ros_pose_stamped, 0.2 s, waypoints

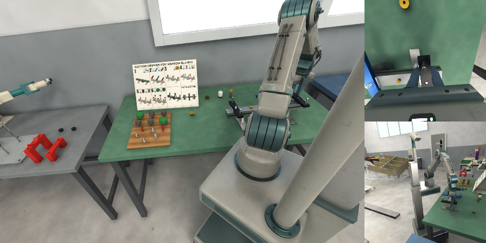R 85 -547 918, 0 0 -100, -69 -73 0, 29. Base. Camera -33 451 1451, 56 -54 -63, -74 -66 -9
pose: {position: {x: 0.0851, y: -0.5466, z: 0.9178}, orientation: {x: 0.929, y: -0.369, z: 0.000, w: 0.001}}
gripper: {position: 0.0293}
base: {forward: 0.0000, left: 0.0000, turn_left: 0.000}

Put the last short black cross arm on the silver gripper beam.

pose: {position: {x: 0.0851, y: -0.5463, z: 0.9079}, orientation: {x: 0.930, y: -0.367, z: -0.001, w: 0.001}}
gripper: {position: 0.0000}
